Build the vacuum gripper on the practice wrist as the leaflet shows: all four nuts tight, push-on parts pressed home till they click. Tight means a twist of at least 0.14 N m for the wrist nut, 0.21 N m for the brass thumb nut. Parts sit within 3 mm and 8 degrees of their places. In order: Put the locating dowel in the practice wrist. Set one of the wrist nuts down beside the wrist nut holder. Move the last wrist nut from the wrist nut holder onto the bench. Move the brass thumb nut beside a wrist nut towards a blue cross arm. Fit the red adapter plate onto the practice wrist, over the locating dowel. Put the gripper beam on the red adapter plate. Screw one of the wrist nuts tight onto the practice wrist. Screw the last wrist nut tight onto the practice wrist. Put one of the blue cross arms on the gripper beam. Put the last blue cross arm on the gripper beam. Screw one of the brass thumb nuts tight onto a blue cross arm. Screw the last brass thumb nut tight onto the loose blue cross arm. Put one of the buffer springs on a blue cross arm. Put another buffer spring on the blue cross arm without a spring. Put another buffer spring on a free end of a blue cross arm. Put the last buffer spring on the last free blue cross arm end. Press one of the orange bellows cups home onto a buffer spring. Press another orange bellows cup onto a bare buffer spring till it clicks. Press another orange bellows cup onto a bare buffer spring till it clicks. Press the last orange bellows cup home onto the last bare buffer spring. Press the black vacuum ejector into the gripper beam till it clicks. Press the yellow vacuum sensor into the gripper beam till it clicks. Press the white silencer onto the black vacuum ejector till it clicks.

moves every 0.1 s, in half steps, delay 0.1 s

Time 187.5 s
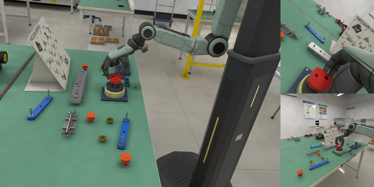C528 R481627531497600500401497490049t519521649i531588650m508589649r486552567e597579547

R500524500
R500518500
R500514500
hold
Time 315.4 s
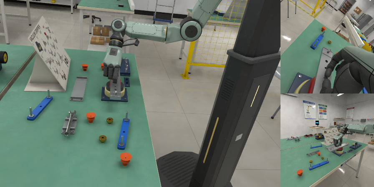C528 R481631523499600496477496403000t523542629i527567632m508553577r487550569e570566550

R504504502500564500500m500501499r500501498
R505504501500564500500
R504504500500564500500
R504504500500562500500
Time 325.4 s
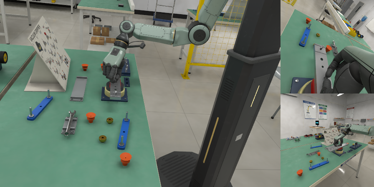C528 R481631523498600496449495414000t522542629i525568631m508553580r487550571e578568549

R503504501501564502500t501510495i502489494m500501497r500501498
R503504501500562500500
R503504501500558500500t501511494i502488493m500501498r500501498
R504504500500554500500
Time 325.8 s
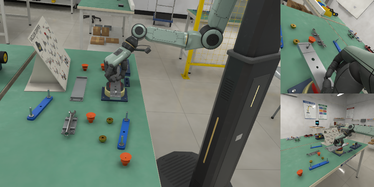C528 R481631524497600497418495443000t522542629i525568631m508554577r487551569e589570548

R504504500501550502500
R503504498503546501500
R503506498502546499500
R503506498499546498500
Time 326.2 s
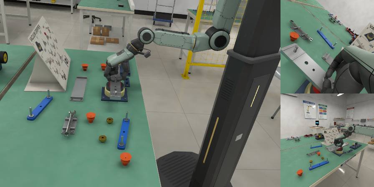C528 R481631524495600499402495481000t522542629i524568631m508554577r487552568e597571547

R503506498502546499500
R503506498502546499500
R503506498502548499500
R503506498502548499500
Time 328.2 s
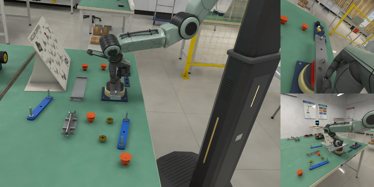C528 R483631523502600505545495589000t522542628i524568631m508554577r487552568e548554525

hold
hold
Rt502510496i502490495m500500499r500500499
Rt501504498i501496498
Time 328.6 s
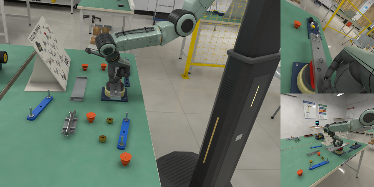C528 R483631523502600504548496587000t522542628i524568631m508554576r487552568e547553525

R497502499500498500500t500499500i500501500m500500501r500500501
R498502501500494500500m500500501r500500501
R498502501500472500500t500498500i500501500
R501502502500450500500t500498500i500501500
R503502501500438500500t500497500i500503500
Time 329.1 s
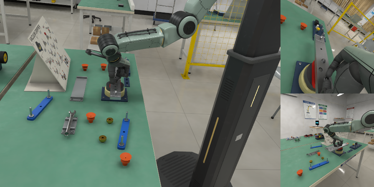C528 R483632524501600504529496596003t522540628i524569631m508554577r487552568e553557526

R503500501500436500500t500494500i499508499m500499502r500499502
R501500502500436500500t500496500i498509499m500499506r500498505
R499502503501436502500t500498501i499505500m500500507r500497508
R499502503499436503500t501501500m500500507r500498508
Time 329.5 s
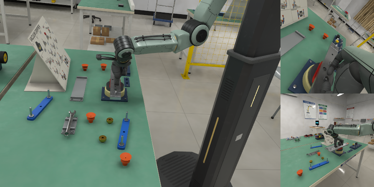C528 R483631524500600505480495598011t522535628i523578630m508553582r487550573e569565531

R499502503499436503500i500499500m500499506
R499500503499436503500t500501500i500499500m500499505r500500503
R501500502499436503500
R498500501499438503500i500499500r500500501
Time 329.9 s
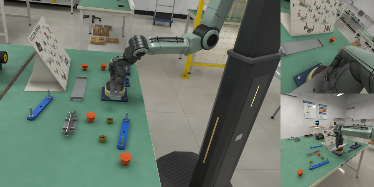C528 R482631524498600504441496581009t522537628i523577631m508552588r487549579e580568537

R498502501498438501500
R498502501498438501500
R498500501499438503500
R498500501499444503500
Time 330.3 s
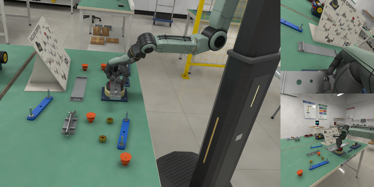C528 R482632524496600502408496539009t522537629i523576631m508552589r487549579e594571545

R498500501498450501500
R497500499498452501500
R497500499498452501500
R500500500498454501500
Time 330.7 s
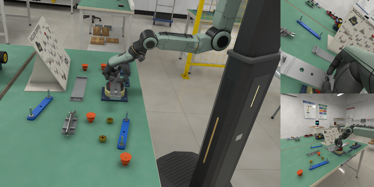C528 R482632524496600501400496506009t522537629i523576631m508552589r487549579e597571547

R500500500498454501500
R497500499498454501500
R497498499498456501500
R497500499497454499500
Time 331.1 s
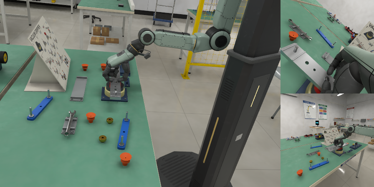C528 R481631524495600499404495471009t522537629i523576631m508552589r487549579e597571547

R499500498499450498500
R497498499500448500500
R500500500500444500500
R500500500500440500500
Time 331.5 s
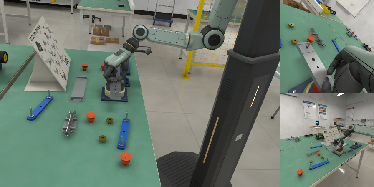C528 R481632524496600497426495433009t522537629i523576631m508552589r487549579e588570548

R497500499499438498500
R497500499499438498500
R499498498499436498500
R500500500499436498500
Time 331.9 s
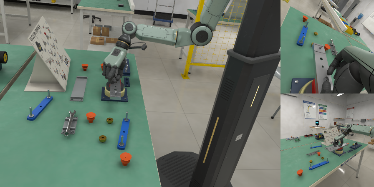C528 R481632523497600496460495408009t522537629i523576631m508552589r487549579e577568549

R500500500501436497500
R501498497501436497500
R501498497502436499500
R502500499502436499500
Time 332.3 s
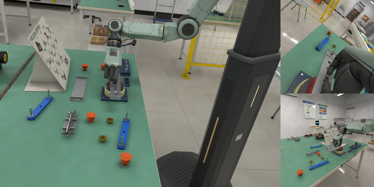C528 R481631523500600495509495401009t522537629i523576631m508552589r487549579e560563550

R502500499501436497500
R502498499501442497500
R502498499502466499500
hold
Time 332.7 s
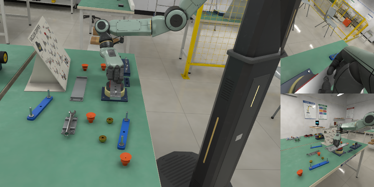C528 R481631522502600495551495414009t522537629i523576631m508552589r487549579e544554549

hold
hold
Rt500501500i500498500
Rt500504500i501495500
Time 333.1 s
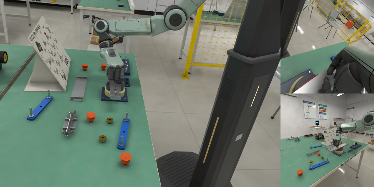C528 R482631522502600496552495415008t522537629i523576631m508552589r487549579e543553548

Ri501495500
Ri501495500
Ri500495500
Rt500502500i500495500
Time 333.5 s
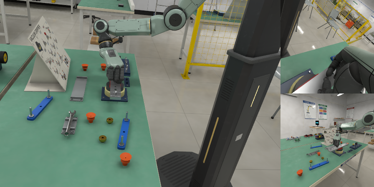C528 R482632522502600496552495415002t522541629i525570631m508552589r487549579e542553548

Rt500503500i500495500
Rt500504500i500499500
Rt500501499i500497498
Rt501506497i502493496m500500498r500500498
Rt501509495i502489494m500500496r500500496
Rt501511494i502488493
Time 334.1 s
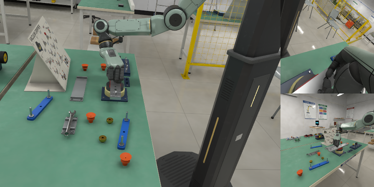C528 R482631522502600496552495415000t522542629i525568632m508552587r487549577e543553548

R500500500500506500500i502487493m500500496r500500497
R498500501500530500500m500500496r500500497
R499502503500554500500m500500496r500500497
R499502503500562500500m500500496r500501497
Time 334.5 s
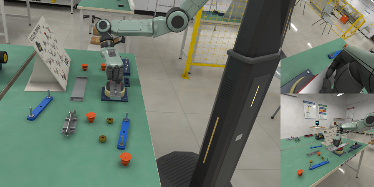C528 R481631522502600496532495405000t522542629i524568632m508552582r487549573e550557550

R499502503500564500500m500500496r500501497
R499502503500564500500
R499502503500564500500m500501497r500501497
R499502503500564500500
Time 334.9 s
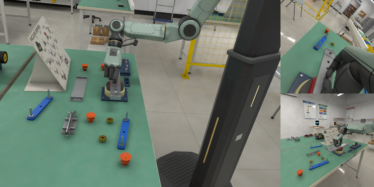C528 R481631523500600496484496401000t522542629i524568632m508553578r487550570e566565550

R499502503500564500500
R501502502500564500500m500501499r500501498
R501504502501564502500
R501504502501562502500
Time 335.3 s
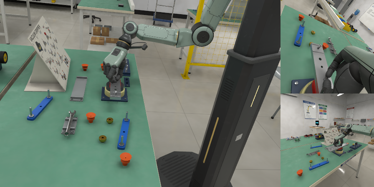C528 R481631523498600496444496417000t522542629i524568632m508554576r487551568e578569549

R501504502500560500500
R501504502500558500500
R501504502501554502500
R503504501501550502500
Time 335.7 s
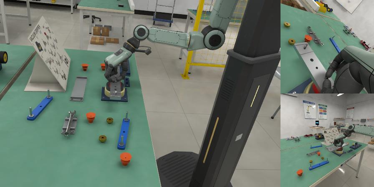C528 R481631524496600498411495455000t522541629i524567631m508554576r487551567e594571547

R503504501500548500500
R503506501502546499500
R503506501502546499500
R503506501502546499500
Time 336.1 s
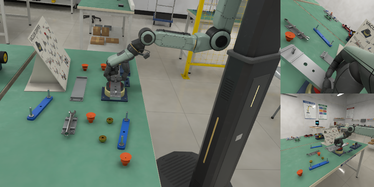C528 R481631524495600499401495485000t522541629i524568631m508554576r487551567e597571547

R503506501502546499500
R503506501500546500500
R503506501500548500500
R503506501502552499500
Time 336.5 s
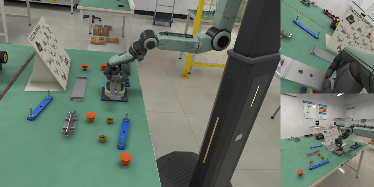C528 R482631524495600500403495525000t522541629i524567631m508554576r487551567e597571546

R503506501502556499500
R504506500501560497500
R503506498501562497500
R503506498501564497500
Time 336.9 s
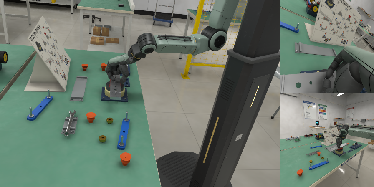C528 R482631524495600502424495565001t522541629i524568631m508554576r487551567e589570542

R503506498501564497500
R503504498502564496500
R503504498502564496500
R502504496501564497500
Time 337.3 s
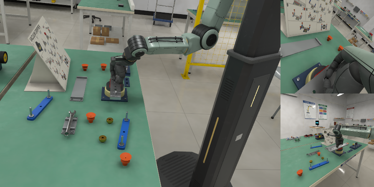C528 R483631524497600504463495593001t522541629i524567631m508554576r487551567e575567534

R502504496501564497500
R501504497501564497500
R501504497501564497500
R501504497501564497500
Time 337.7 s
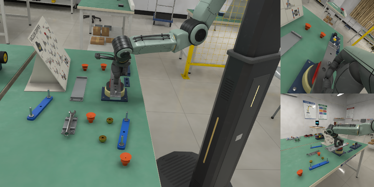C528 R483631524500600505512496599001t522541629i524568631m508554576r487551567e559560527

R500502496501564497500
R501502497501556497500
R499502498499532498500
hold
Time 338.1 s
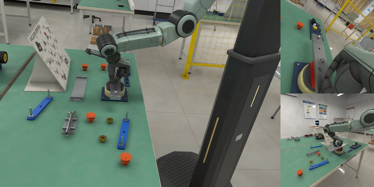C528 R483631523502600505547495588000t522541629i524568631m508554576r487551567e548554525

hold
Rt501508497i502492496
Rt500502499i500498499
Rt500499500i500501500
R500502500500494500500
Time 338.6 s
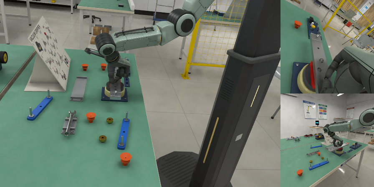C528 R483631523502600504548496587001t522541629i524568631m508554576r487551567e547553525

R500502500500472500500t500498500i500501500
R501502502500448500500t500498500i500502500
R503502501500438500500t500496500i499504500
R503500501500438500500t500495500i499509499m500499505r500498505
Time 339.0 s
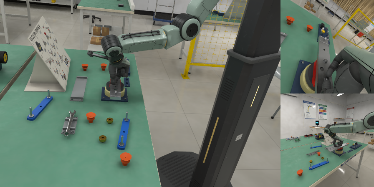C528 R483632524501600504517496598005t522539629i524570631m508554576r487551567e557559527

R501500502501436502500i499507499m500500507r500498506
R499502503501436502500t500499500i499503499m500500507r500499508
R499502503500436500500m500500507r500499507
R499500503498436501500i500499500m500499506r500499506
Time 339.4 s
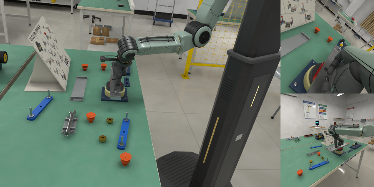C528 R483632524500600505475495597011t522536629i523577630m508554583r487550574e569565531

R499500503499436503500m500499505
R499502503499436503500m500500502r500500502
R498502501499436503500m500500501r500500501
R498500501499438503500
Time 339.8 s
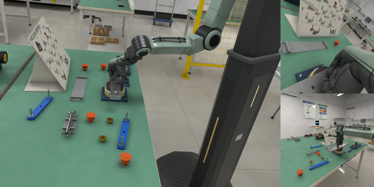C528 R482632524498600504432495573010t522536628i523576631m508553589r487549579e583569539

R498500501498438501500
R498500501498438501500
R498500501497444502500
R498500501497450502500
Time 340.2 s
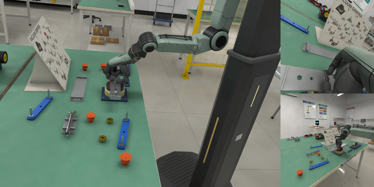C528 R482632524496600502406496533009t522536628i523576631m508553589r487548580e594571545

R497500499498452501500
R497502499498452501500
R498500501498454501500
R500500500498456501500
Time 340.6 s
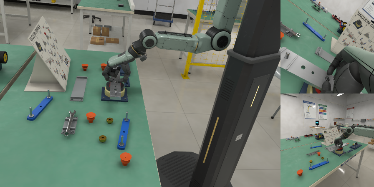C528 R482632524496600500400496497009t522536628i523576631m508553589r487548580e598571547

R499498498498454501500
R497498499498454501500
R497500499498454501500
R497500499500450500500
